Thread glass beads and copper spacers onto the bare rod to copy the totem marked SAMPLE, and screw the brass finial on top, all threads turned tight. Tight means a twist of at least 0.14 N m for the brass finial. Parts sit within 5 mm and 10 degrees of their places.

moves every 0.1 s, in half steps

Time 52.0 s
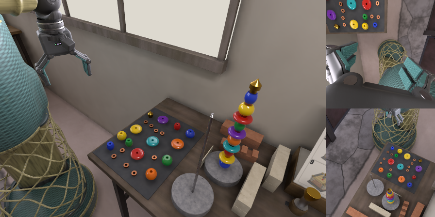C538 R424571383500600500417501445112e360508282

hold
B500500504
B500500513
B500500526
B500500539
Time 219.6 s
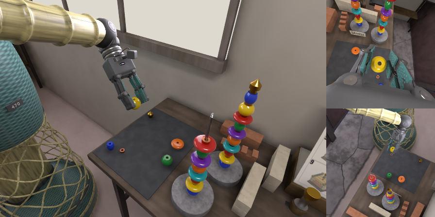C538 R482581367545576453428500431040e408504290

R564424445
R565426443
R565432441
R568436438
R572442437e492506483
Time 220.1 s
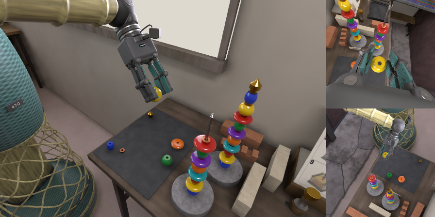C538 R499562351545576453428500431040e402502284

R574446434e499510486
R575452432
R577458432
R579470431
R575480434
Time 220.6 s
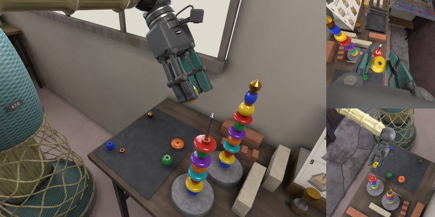C538 R520550333545576453428500431040e402504282

R562492445
R543498462
R522502481
hold
hold
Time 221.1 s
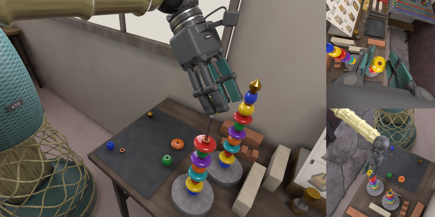C538 R530549323546575453428500431040e405507282

hold
hold
hold
R500502502
R500506502
R500510502
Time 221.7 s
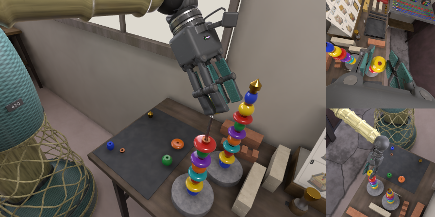C538 R530549324546575453428500431040e405507282

R498514500
R498514500
R498516500
R500520502
R500526500e507516492
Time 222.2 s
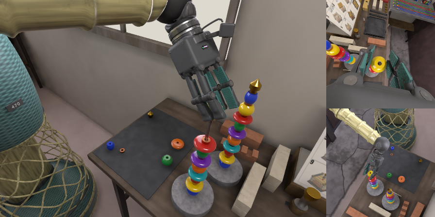C538 R530554324546575453428500431040e405509281

R500542500
R500558500
R498560502
R498552502
R498538502
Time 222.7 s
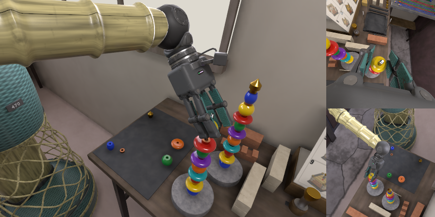C538 R530568324546575452428500431040e408514279

R500524500500500500512
hold
R498500502
R498498502
hold
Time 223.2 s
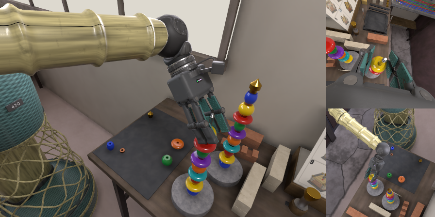C538 R530571324546575452428500431040e408515279

hold
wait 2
R500500500
hold
hold
R482494518
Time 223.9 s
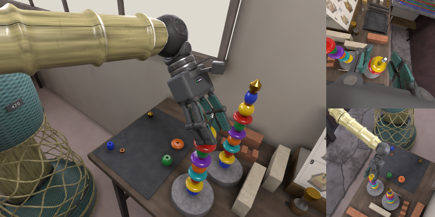C538 R529571324546575452428500431052e408515279

R463490537500500500478
R440496554e487484499
R425512560e489488496
R420536557e490492494
R419552551500500502500e495498495
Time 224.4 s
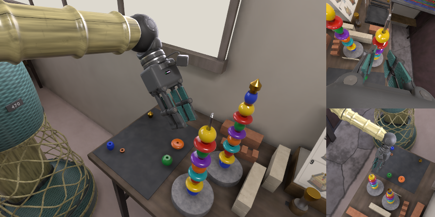C538 R512575338547575453428501430030e405512278

R419562549e499504496
R421566548e504506499
R422568546e509508504
R424572546e514512507
R424572546e519516512
